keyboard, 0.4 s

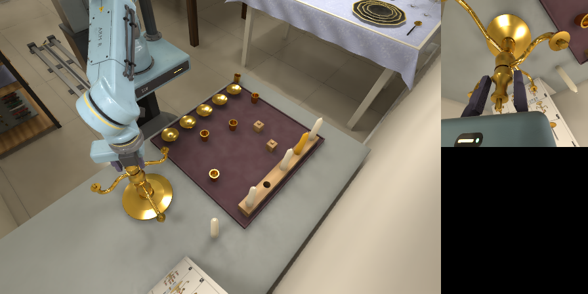R -188 498 298, 0 100 0, 98 0 18, 41. Camera 684, 2 82 58, 100 -2 0

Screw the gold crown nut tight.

> a3 s1 x40
